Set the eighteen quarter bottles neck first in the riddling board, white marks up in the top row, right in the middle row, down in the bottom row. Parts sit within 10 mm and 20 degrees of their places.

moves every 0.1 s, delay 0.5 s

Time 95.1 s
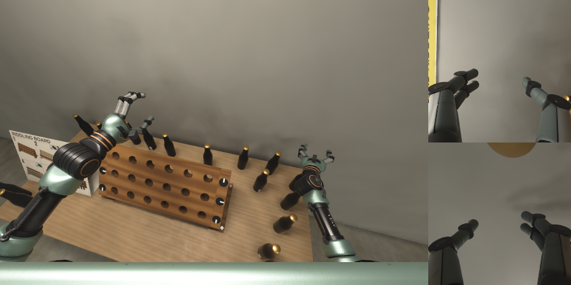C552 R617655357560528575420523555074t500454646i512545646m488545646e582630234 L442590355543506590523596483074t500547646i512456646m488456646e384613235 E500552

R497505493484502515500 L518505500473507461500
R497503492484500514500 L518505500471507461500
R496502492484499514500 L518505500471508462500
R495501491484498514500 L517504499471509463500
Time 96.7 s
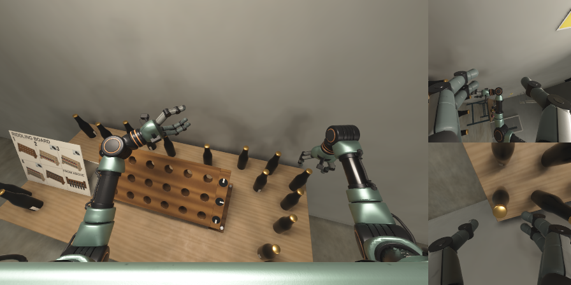C552 R609663341504600503414502551074t500454646i512545646m488545646e600616261 L471600355586486549495402481074t500547646i512456646m488456646e417630250 E500552

hold
hold
hold
R499498498 L499498498
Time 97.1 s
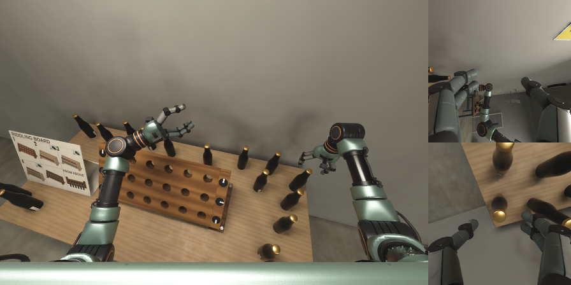C552 R609662340500600500413500549074t500454646i512545646m488545646e602615261 L472600355587483547487402488074t500547646i512456646m488456646e418630251 E500552

hold
L499499498
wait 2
R500510499
R501522499
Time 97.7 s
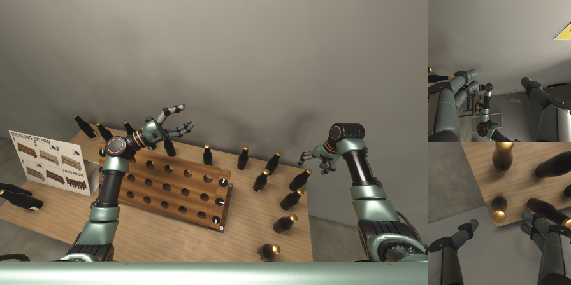C552 R608662340500600500413500549074t500454646i512545646m488545646e602615261 L472599355587483547487402488074t500547646i512456646m488456646e418630250 E500552

R500533499499500500500
R500538499
R499541499
R499538499t500503499i500496500m500496500
R500529499t500511499i500488500m500488500
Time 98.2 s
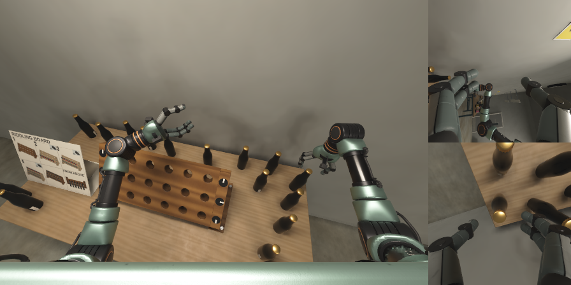C552 R609665340500600500413500550074t500454646i512545646m488545646e600617261 L472599355587483547487402488074t500547646i512456646m488456646e418630250 E500552

R500520499t500512500i500488500m500488500
R500512498t500512500i500488500m500488500
R499506499t500512500i500488500m500488500
R499502499t500512500i500489500m500489500
